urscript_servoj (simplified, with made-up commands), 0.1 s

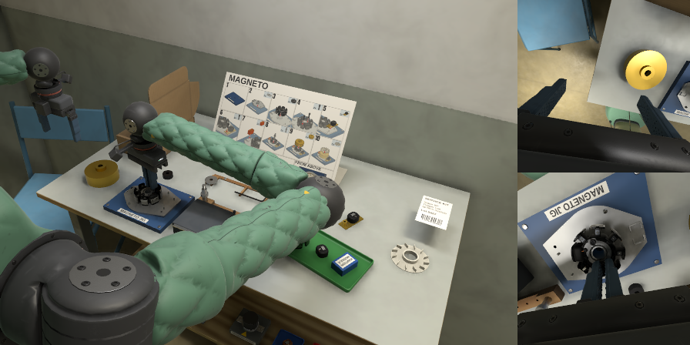R joints 73 17 -81 110 -104 99 103, 614 135 60, 0 -1 -100, 20 98 -1, 7. L joints 92 78 -90 124 91 -91 46, 603 436 150, 0 0 -100, 0 -100 0, 110. Torso joints 602. Base. Camera -133 -546 818, 73 34 -59, 43 -90 2
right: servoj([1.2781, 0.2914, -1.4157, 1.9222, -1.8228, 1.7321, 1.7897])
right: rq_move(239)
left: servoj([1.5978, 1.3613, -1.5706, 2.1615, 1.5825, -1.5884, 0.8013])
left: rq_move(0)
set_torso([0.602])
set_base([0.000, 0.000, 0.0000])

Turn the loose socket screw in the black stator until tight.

right: servoj([1.2790, 0.2906, -1.4158, 1.9217, -1.8210, 1.7332, 1.7904])
right: rq_move(204)
